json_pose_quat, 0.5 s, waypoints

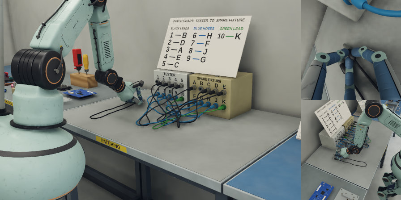R 536 176 14, 79 8 -61, -61 -6 -79, 10, tips 0 -13 147, 12 3 144, -12 3 145. Base. Camera -468 -923 415, 68 69 -26, 70 -71 -4
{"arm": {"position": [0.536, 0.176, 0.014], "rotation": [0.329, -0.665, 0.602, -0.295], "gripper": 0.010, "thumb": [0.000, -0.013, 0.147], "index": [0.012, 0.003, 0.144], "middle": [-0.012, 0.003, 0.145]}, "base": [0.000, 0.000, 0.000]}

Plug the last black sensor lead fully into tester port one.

{"arm": {"gripper": 0.000, "thumb": [0.000, -0.008, 0.146], "index": [-0.001, 0.001, 0.139], "middle": [0.000, 0.003, 0.139]}}
